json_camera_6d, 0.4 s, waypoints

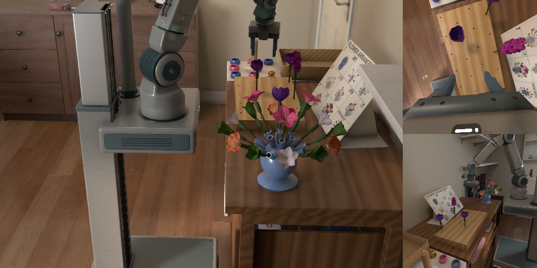R 235 -308 2018, 4 77 64, 98 10 -18, 68. Base. Camera 889, 0 -89 -45
{"arm": {"position": [0.235, -0.308, 2.018], "rotation": [0.200, -0.630, 0.750, 0.979, 0.095, -0.181], "gripper": 0.068}, "base": [0.000, 0.000, 0.000]}

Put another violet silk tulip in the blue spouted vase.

{"arm": {"position": [0.227, -0.327, 2.150], "rotation": [0.222, -0.716, 0.661, 0.972, 0.111, -0.207], "gripper": 0.068}, "base": [0.000, 0.000, 0.000]}
